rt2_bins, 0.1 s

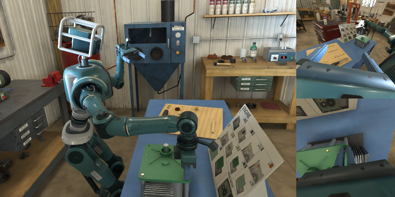R 381 -681 137, 1 -1 -100, -26 -96 1, 9. L 347 172 391, 41 -88 -24, -91 -39 -12, 110. Base. Camera 142 -1270 682, 17 91 -37, 98 -20 -4

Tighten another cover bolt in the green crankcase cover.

0 128 128 128 128 128 87 255 128 128 128 128 128 128 0 128 128 128
